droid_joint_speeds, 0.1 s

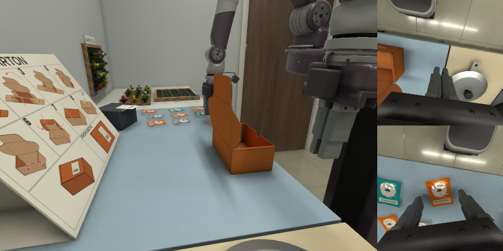R joints 2 33 42 92 1 14 -22, 405 -198 35, -1 0 -100, -33 94 0, 78. L joints 19 37 3 127 8 9 -28, 381 295 121, 7 0 -100, 2 100 1, 6. Torso joints 711. Base. Camera 629 529 258, -16 -93 -34, -99 17 -2

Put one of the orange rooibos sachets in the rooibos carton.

[0.01, 0.19, 0.03, -0.13, 0.01, -0.09, -0.02, 0.17, 0.00, 0.00, 0.00, 0.00, 0.00, 0.00, 0.00, 0.91, 0.001, 0.000, 0.000, 0.00]
